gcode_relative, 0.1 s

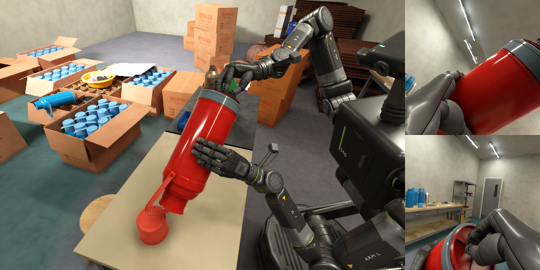R 577 -16 385, 46 62 -63, 82 -3 57, 0, tips 14 38 124, 21 52 126, 4 53 125, -13 52 120, -27 49 109. L 626 56 261, 85 -52 6, -32 -61 -72, 96, tips -5 3 121, 20 -126 111, 3 -126 114, -14 -125 110, -29 -120 89. Camera 638 487 634, 0 -79 -62, -100 -3 4

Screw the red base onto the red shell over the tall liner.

T1 G91 G1 X3.0 Y-1.2 Z0.6 A2.7 B4.9 C-5.0 S0.0
T2 G91 G1 X0.2 Y-0.3 Z-0.3 A-0.1 B-0.2 C0.2 S96.0
